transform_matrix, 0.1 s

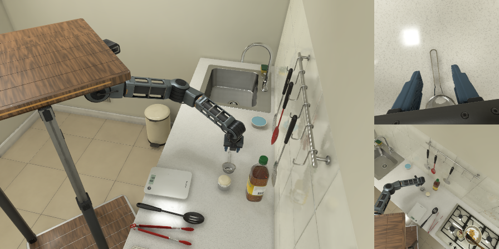R 849 -369 84, 23 25 -94, 76 -65 1, 50. Camera 96 -1115 1179, 40 63 -67, 85 -53 1
matrix: 0.605 0.763 0.227 0.849 0.720 -0.646 0.252 -0.369 0.339 0.011 -0.941 0.084; gripper: 0.050

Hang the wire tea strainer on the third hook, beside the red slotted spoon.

matrix: 0.594 0.772 0.225 0.849 0.726 -0.635 0.264 -0.369 0.347 0.006 -0.938 0.074
